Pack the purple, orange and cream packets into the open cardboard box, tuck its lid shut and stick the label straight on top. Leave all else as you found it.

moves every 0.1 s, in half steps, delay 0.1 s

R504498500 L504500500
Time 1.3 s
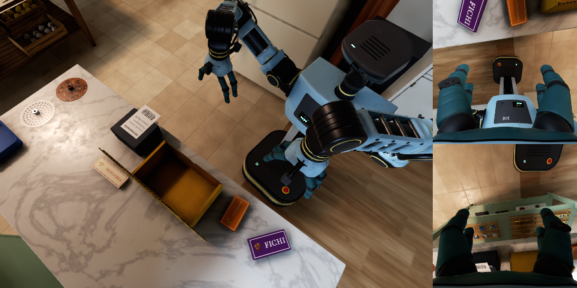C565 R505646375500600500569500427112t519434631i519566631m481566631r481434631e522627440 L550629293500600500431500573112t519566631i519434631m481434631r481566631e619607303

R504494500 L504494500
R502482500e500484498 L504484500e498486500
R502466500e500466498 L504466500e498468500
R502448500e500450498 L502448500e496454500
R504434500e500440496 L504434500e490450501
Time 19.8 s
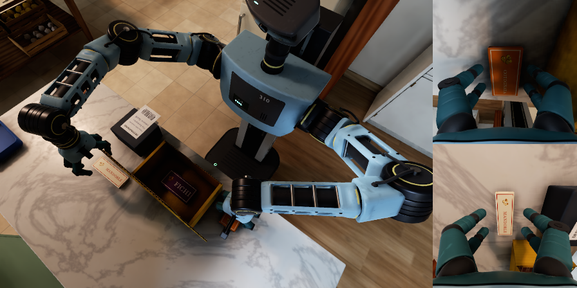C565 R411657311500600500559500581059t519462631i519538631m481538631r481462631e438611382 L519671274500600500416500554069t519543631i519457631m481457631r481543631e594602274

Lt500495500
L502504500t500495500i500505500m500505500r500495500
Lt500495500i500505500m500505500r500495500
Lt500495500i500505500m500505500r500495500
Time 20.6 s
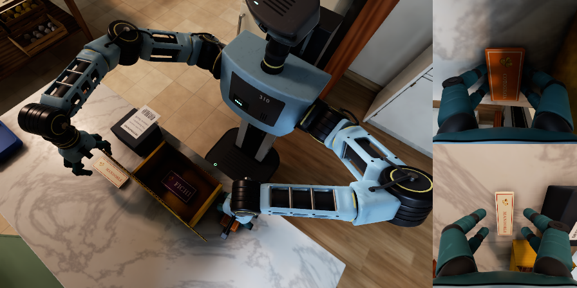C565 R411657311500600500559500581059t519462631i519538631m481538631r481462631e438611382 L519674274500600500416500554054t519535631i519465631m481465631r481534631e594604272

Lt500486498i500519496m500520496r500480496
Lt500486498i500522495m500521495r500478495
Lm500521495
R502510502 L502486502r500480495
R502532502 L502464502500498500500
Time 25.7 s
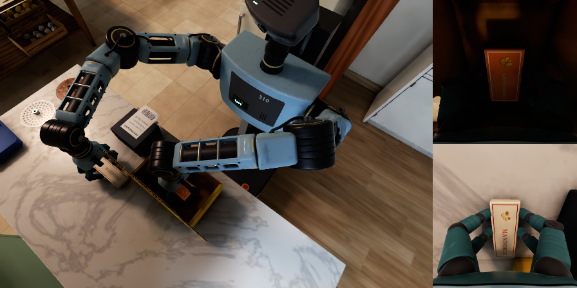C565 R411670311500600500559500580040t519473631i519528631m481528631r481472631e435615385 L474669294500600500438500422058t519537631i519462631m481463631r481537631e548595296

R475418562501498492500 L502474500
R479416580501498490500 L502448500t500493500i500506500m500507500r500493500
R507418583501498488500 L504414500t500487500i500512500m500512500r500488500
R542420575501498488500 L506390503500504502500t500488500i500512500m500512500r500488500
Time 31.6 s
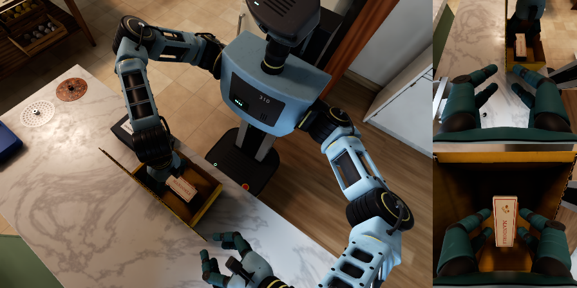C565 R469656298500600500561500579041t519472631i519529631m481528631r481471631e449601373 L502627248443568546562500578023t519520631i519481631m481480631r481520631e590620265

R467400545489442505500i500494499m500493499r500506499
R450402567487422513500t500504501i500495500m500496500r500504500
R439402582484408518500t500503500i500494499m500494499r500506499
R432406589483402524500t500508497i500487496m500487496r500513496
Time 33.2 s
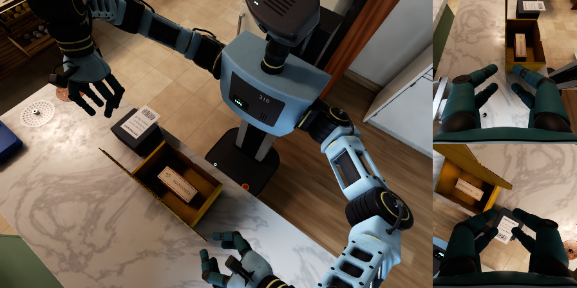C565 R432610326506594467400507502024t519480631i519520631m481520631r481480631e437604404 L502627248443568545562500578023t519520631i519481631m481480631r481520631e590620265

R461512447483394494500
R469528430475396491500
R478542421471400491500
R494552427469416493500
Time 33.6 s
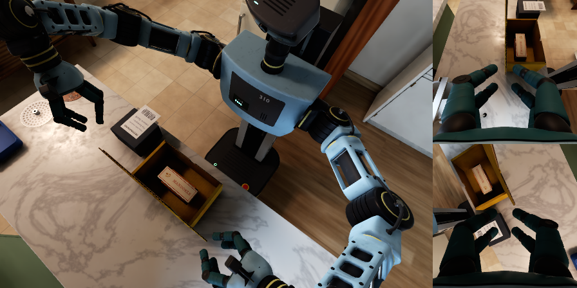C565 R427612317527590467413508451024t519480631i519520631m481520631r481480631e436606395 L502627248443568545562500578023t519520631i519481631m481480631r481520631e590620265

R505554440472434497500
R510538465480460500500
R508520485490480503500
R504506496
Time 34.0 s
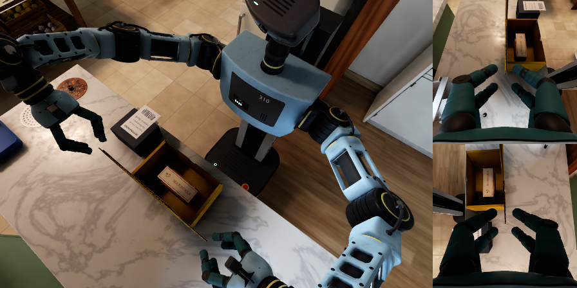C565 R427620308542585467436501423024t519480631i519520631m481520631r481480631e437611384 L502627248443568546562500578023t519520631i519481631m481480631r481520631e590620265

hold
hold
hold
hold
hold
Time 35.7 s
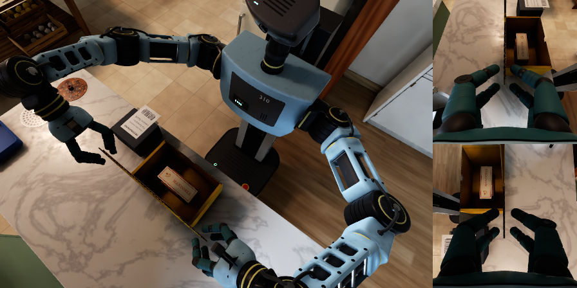C565 R432629304541585468438500421017t519484631i519517631m481516631r481483631e434616385 L496635253443568546562500578013t519515630i519485630m481485630r481514630e591622265

Rt500505500i500496500m500495500r500504500 L480524520t500497501i500502501m500501501r500498501
R504502502i500496500r500504500 L487516513t500497501i500502501m500502501r500498501
Rt500503501i500497501m500497501r500503501 L493508507t500498501i500501502m500500502r500500502
Rt500505500i500497500m500496500r500503500 Lt500496500i500503501m500502501r500497501
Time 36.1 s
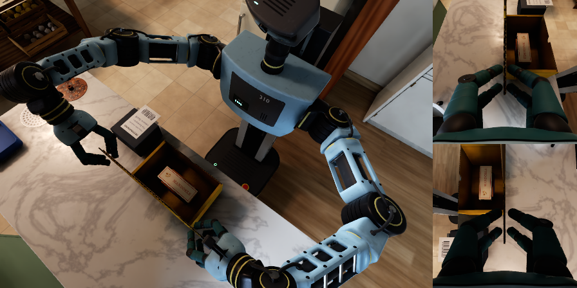C565 R433631303541585468438500421007t519489631i519512631m481511631r481488631e434617386 L492639256443568546562500578005t519511631i519489631m481488630r481511631e590624264

Rt500505500i500496500m500495500r500504500 Lt500495500i500504500m500504500r500496500
Rt500505500i500496500m500495500r500504500 Lt500496500i500505500m500504500r500495500
R504500502500502500500t500500499i500496501m500501500r500504501 L502500504500498500500t500501500i500501500m500504500r500495500
R504500504500508500500t500499499i500501500r500502500e499496512 L503500506500490500500t500496498i500507497m500505498r500494498
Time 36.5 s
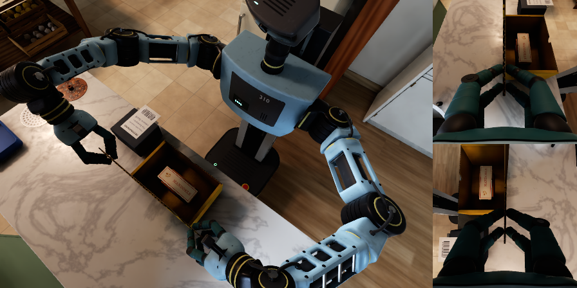C565 R433631303541585468438500421000t519492632i519509631m481508632r481491631e434617386 L492639256443568545562500578000t519508631i519491632m481491631r481508632e590624264

R507500507500518500500t500511495i500487494m500485493r500513494 L507500511500482500500t500486493i500521488m500519490r500481489
R511498511498530500500t500520490i500474484m500471483r500524484 L508500515500470500500t500478487i500531479m500530480r500470479
R515498514498540500500t500525485i500467476m500463474r500532476 L512498519500462500500t500476485i500534475m500533476r500467475
R516498516498544500500r500531477 L514498522500456500500t500478486r500468476
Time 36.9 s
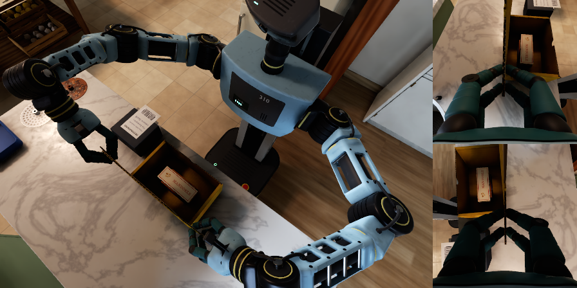C565 R434631304536585462428500431000t519494630i519507630m481507631r481494630e432617392 L493639258437568537550500586000t519505630i519493631m481493630r481505630e596624265

R518498516498546500500m500465475 L514498524498454502500r500469477e557490512
R520498516498548500500t500523486r500530478 L511498525498452502500e557484516
R520498516498548500500 L509500525498452502500e549486515
R523498515496548500500 L509500527500452502500e539486514
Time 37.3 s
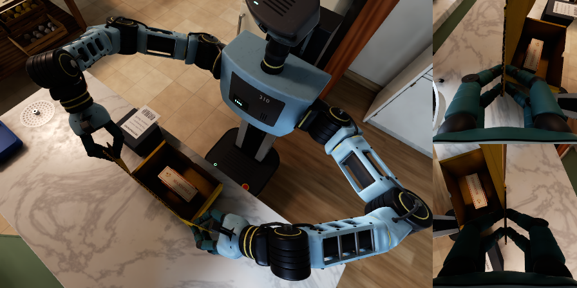C565 R437631306524585453412499452000t519495630i519507630m481507631r481494630e431618401 L495639261429568518525501597000t519505630i519493631m481492630r481505630e606622267

R523498513496548500500 L507500527500452502500
R523498511496548500500 L505500527500452504500
R523500511496548500500 L503500526500452504500
R523500509496548500500 L501500528500452504500
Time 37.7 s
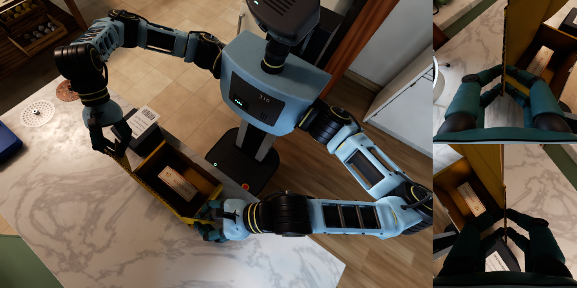C565 R439631308512584447403498475000t519494630i519507630m481507631r481494630e431617406 L495640264426567500502502600000t519506630i519493630m481492630r481505630e610621269

R523500507496548500500 L501502528500452504500
R524500505496548500500 L499502528500452504500
R524500505496548500500e510476505 L497502526500452504500
R524500503494548499500e510476499 L495502526500452504500
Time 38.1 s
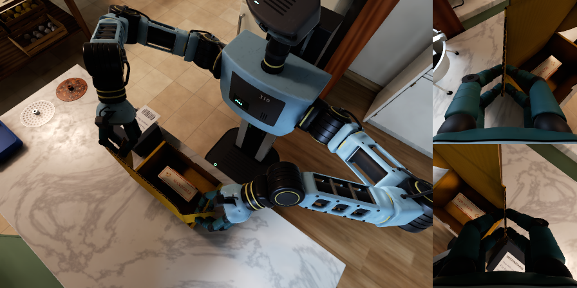C565 R443631308497583445400497501000t519494630i519507630m481507631r481494630e431615408 L495640268428566480475503597000t519506630i519493631m481492630r481505630e610617270

R524500501494548499500 L493502525500452504500e457456505
R524500499494548499500 L491502525500452504500
R524500499494548499500 L489502523499452506500
R524500499494548499500 L489502523499452506500
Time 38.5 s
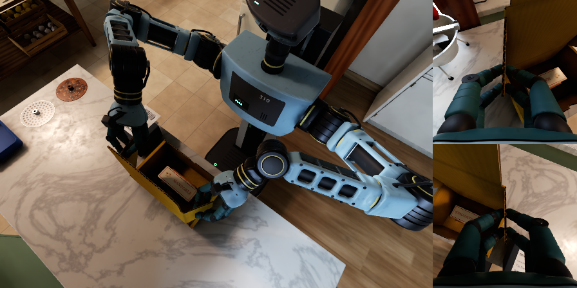C565 R446632308481582445404497528000t519495630i519507630m481507631r481494630e433611408 L494640271434564461450502587000t519505630i519493631m481493630r481505630e605611271

R524502499492546501500 L487502523497452508500
R524504499488546503500 L489504523495454510500
R526506503483542504500 L491508523491456513500
R529512509477538510500 L495514524484462518500t500479487m500533475
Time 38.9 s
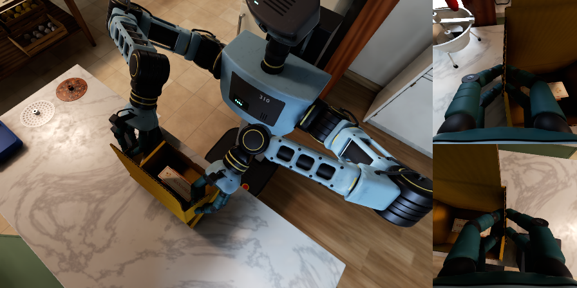C565 R450632308465578449417499555000t519495630i519507630m481507631r481494630e436606403 L492641274445560441427501569000t519506630i519493630m481492630r481505630e591603273

R531518515472530515500 L499518524477470524500
R530526521466520520500 L505524525473478529500e442484514
R527530525463512524500 L510528523468486531500e446490512
R524530523465506522500 L510526519471494529500
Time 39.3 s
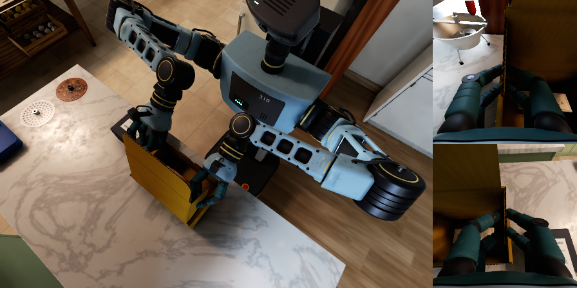C565 R454635311450564442425501566000t519495630i519507630m481507631r481494630e436605404 L493644278448542426418499557000t518506630i519493630m481493630r481505630e581600275

R518526518472502519500 L508522515475498523500
R513516511483500512500e499502506 L507514509484500514500
R507510507 L503508506
Rt500522487i500467476
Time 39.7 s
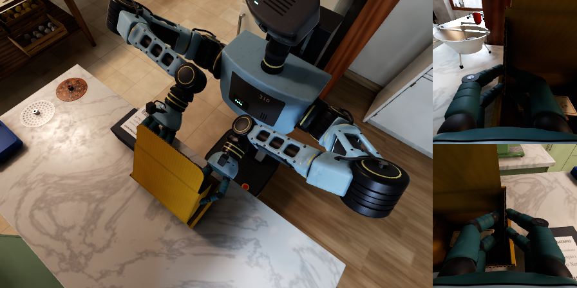C565 R456638313444552436426503567000t519495630i519507630m481507631r481494630e435606405 L494647279444528422418497557000t518506630i519493630m481493630r481505630e577600276

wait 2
R502498500t500517491i500474483m500472482r500524484
Rt500506498i500490496m500490496r500509496
Rt500499500i500501500m500501500r500499500
R502498502t500497500i500503500m500503500r500497500
Rt500495500i500505500m500505500r500495500
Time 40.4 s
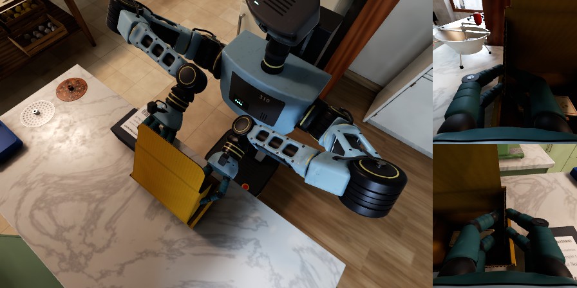C565 R456638313444552435426503567000t519493631i519508631m481508631r481493630e436606405 L494647279445528422418497557000t519506630i519493630m481493630r481505630e576600276

R504496502t500491500i500508500m500507500r500491500
R511482511t500493500m500507499r500493500
R520466522498500500500t500494500i500505500m500507499r500494501
R529446531494504495500t500485500i500514500m500517498r500485501
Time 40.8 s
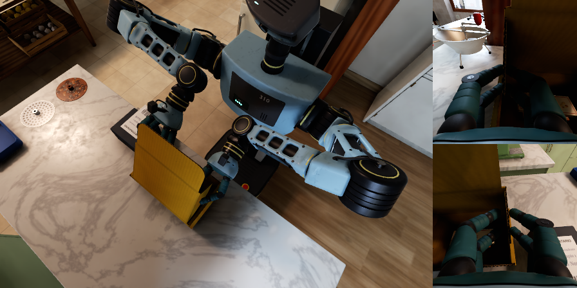C565 R456638314444552435425503567014t519485631i519516631m481517632r481486630e436606405 L494647279445528422418497557000t519506630i519493630m481493630r481505630e576600276

R538432534489508489500t500483500i500516500m500521498r500483500
R553412528478516478500t500487500i500513500m500513500r500486500
R566392519467522466500m500504501e533448494
R574372504457526455500m500498501e542440482
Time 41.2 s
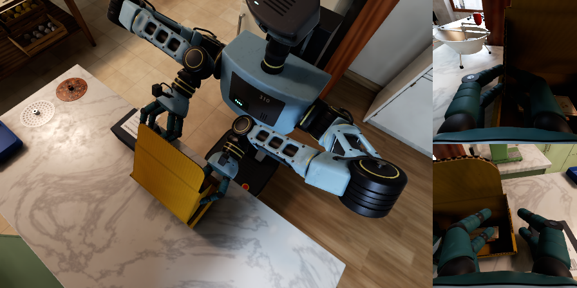C565 R463626319445551434430514570046t519468631i519531631m481535630r481470631e439600407 L494647279445528422418497557000t519506630i519493630m481493630r481505630e576600276

R573360492452530446500e547440477
R559352474450534438500e548444467
R543352460451538432500e549450459
R518360444456544425500
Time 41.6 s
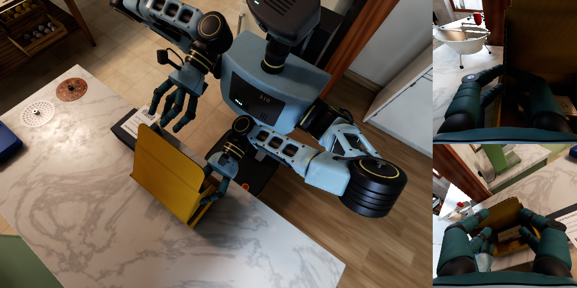C565 R474603317448550431453551572049t519468631i519532631m481533631r481468631e447590402 L494647279445528422418497557000t519506630i519493630m481493630r481505630e576600276

R498378429462548421500
R483414420474554423500
R475456417484556426500
R472508421493556431500
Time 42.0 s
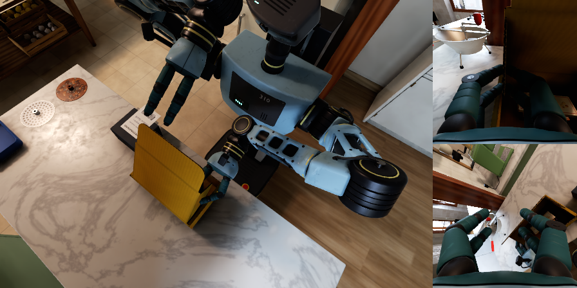C565 R475586307452557433494574567049t519468631i519532631m481533631r481468631e453586394 L494647279445528422418497557000t519506630i519493630m481493630r481505630e576600276

R475548431497554439500
R483574452499540456500
R490584477501524474500
R504578502504510486500 Lt500479488m500534474
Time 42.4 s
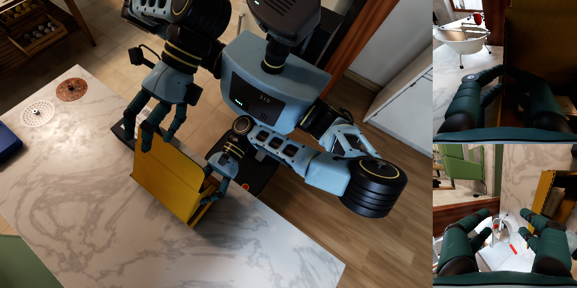C565 R471590295457572446540569561049t519468631i519532631m481533631r481468631e458586382 L494647279445528422418497557000t519506630i519493630m481493630r481505630e576600276

R514570522507504491500
R523564531511502491500
R525562533515500488500
R521566526522500484500
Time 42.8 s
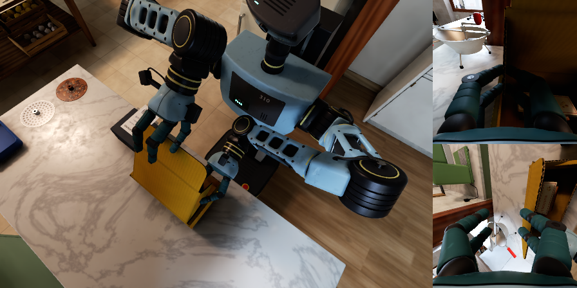C565 R473604297461577450548563561048t519468631i519531631m481531631r481468631e453590382 L494647280444528422418497557000t519506630i519493630m481493630r481505630e576600276

R514570518526500479500i500502500e487518489
R502574504533500473500m500502500
R493572493538500470500m500503500
R487564487542500468500i500504501m500504501
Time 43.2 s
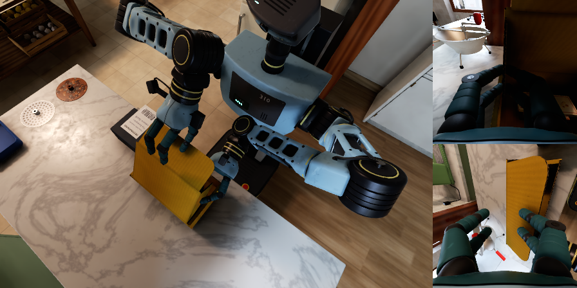C565 R475615300471588463555547569047t519468631i519530630m481530630r481468631e451593379 L494647280444528422418497557000t518506630i519493630m481493630r481505630e575600276

R486556482542500468500m500504501
R487538487529500477500i500504501m500504501
R493522491515498488500
R498508498
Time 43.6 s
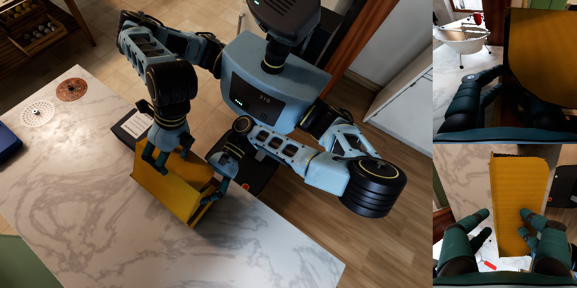C565 R474623298485597482561523576049t519468631i519532631m481532631r481468631e452597373 L494647279444528422418497557000t518506630i519493630m481493630r481505630e575600276

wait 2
Rm500499500
Lt500489495i500519490m500519489r500483490
L502498502t500499500i500499500m500501500r500501500
Rm500498499 Lt500502500i500498500m500498500r500502500
L502498502t500504500i500496500m500496500r500504500
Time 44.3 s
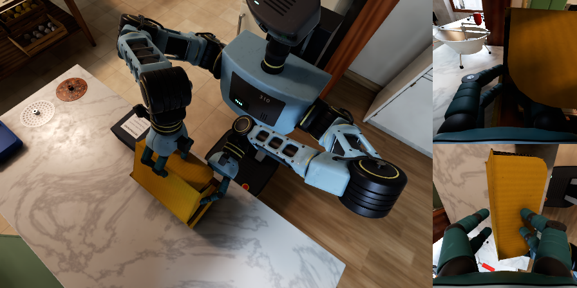C565 R473624298487598484560520577049t519468631i519533631m481534631r481468631e452598372 L494647279444528422418497557000t518507630i519492631m481492630r481506630e576600276

Lt500507500i500494500m500494500r500508500
Lt500508500i500493499m500493499
L507496513502496498500i500495500m500494500r500506501
L519490530504490496500m500496499
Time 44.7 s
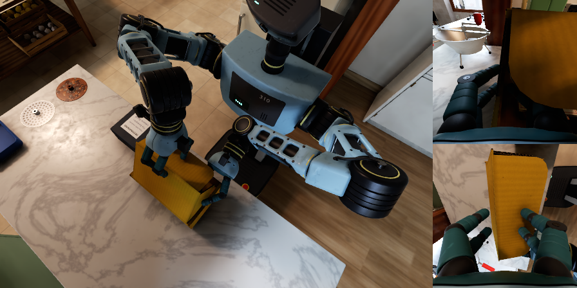C565 R473624298487598484560520577050t519468631i519533631m481532631r481468631e452598372 L494647280444528422418497557013t518515631i519485631m481483631r481513631e576600276

L531482548511486491500m500501500
Ri500501500 L538476558520482486500r500501500e488476521
L542474559526482483500t500500501e501464530
L542474557530484481500e509462529
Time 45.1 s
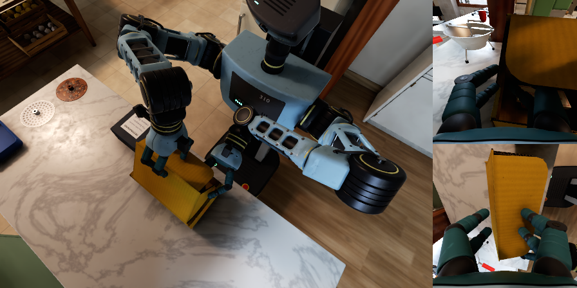C565 R473624298487598484560520577050t519468631i519534631m481532631r481468631e452598372 L499644287452536420414497550016t518516630i519484631m481483631r481516631e574596279

Ri500500501 L545466549528490485500e528470519
Rm500501501 L548454537521498490500
L551438508516506498500
L548422467516514504500
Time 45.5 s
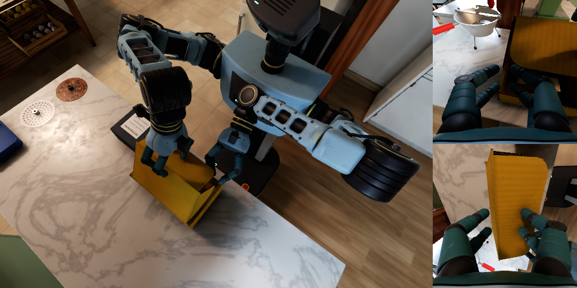C565 R473624298487598484560520577050t519468631i519533631m481532631r481468631e452598372 L505640294459550423411497546017t518516631i519484631m481484631r481516631e577592281

L536414428517520506500
Ri500499500m500499500 L523416396517522508500
L506428376519526506500
L489444364521528506500
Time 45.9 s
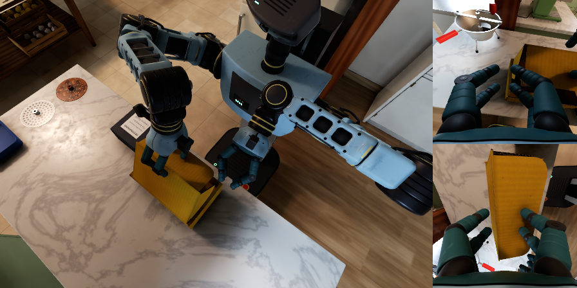C565 R474624298487598484560521577050t519468631i519533632m481533631r481468631e452598372 L511625283449557435417489555017t518516631i519484631m481484631r481516631e603603274

Ri500499499 L471468364528530503500
L454494370532530501500
L440520387537528496500
L432540406539526494500
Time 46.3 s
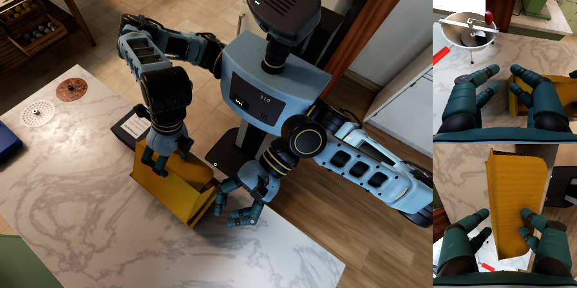C565 R474624298487598484560521577049t519468631i519532631m481533631r481468631e452598372 L507620264441564452426480564017t518516631i519484631m481484631r481516631e609612272

L427554428541522490500
L425562450544518487500
L427566468546516485500
L427568484546514483500
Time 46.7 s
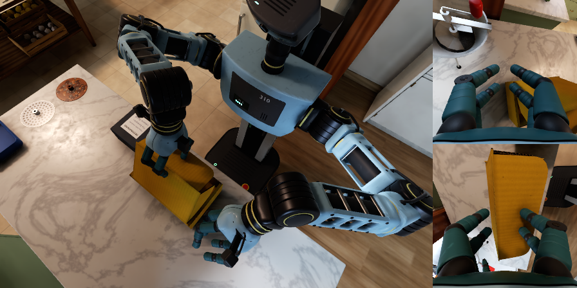C565 R474624298487598484560521577049t519468631i519532631m481533631r481468631e452598372 L496628250440576477434468568017t518516631i519484631m481484631r481516631e600615268

L432568499546512483500
L434568511546510483500
L437568523546510485500
Rm500498499 L438568533548510485500
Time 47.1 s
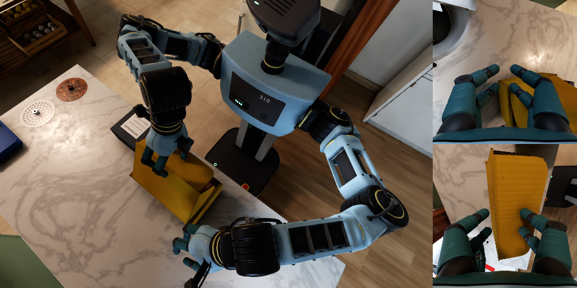C565 R474624298487598484560521577049t519468631i519532631m481533631r481468631e452598372 L484641249448585506435456562017t518516631i519484631m481484631r481516631e580619266

L441564540544510487500
L447558542538508488500
Ri500501501 L462544536527506493500
Rm500499500 L479526524
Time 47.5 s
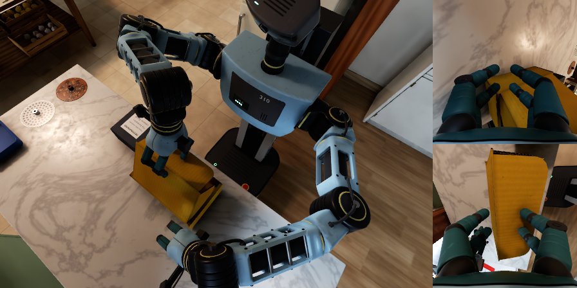C565 R474624298487598484560520577049t519468631i519532630m481532630r481468631e452598372 L475650255455585527434448554017t518516631i519484631m481484631r481516631e569623267

hold
Rm500501501
L500500504
hold
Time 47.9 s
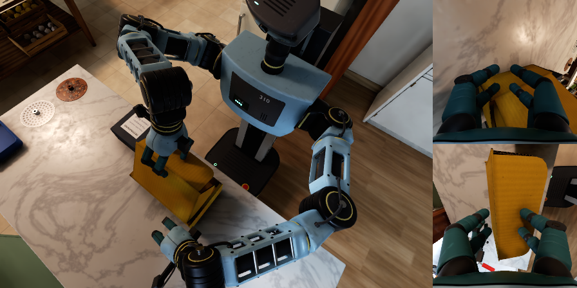C565 R474624298487598484560521577049t519468631i519532631m481533631r481468631e452598372 L473654258457584534434445552017t518516631i519484631m481484631r481516631e565625268

hold
hold
L502500500
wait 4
Ri500502500 L490522515500502500500
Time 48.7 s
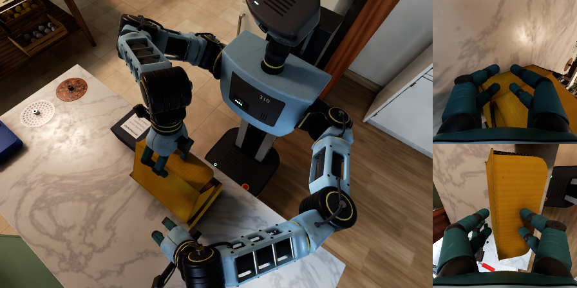C565 R474624298487598484560520577049t519468631i519532631m481533631r481468631e452598372 L473654258457584534434445552017t518516631i519484631m481484631r481516631e565625268

L481542528
L478554538
R500502502498500502500i500501500 L484548536500502500500
R503514508489502509500i500499500 L494536536e508508497
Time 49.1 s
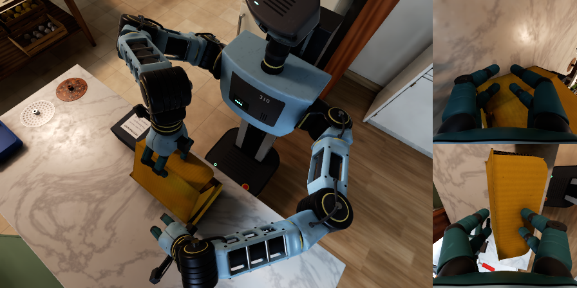C565 R474624298487598484560521577050t519468631i519534631m481533631r481468631e452598372 L470661262458584534434446552017t518516631i519484631m481484631r481516631e565628268

R506528515480502518500 L501524530e511506495
R514542522471502523500 L504512521e508502497
R517548526469500525500m500501500 L505504513
R519554526469500523500
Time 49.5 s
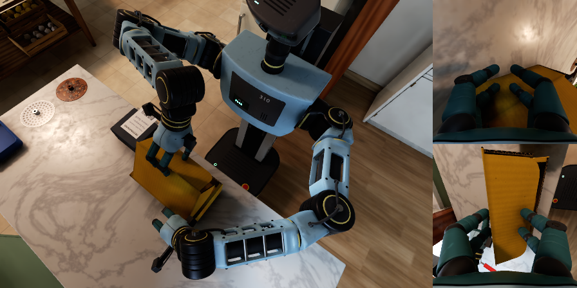C565 R475628300478594473559534573050t519467631i519533631m481532631r481467631e449598376 L470664265457584534435445553017t518516631i519484631m481484631r481516631e566629267

R515556524474500521500 L502500504
R514558520476500517500 Lm500500501
R512558515482500514500
R509556511
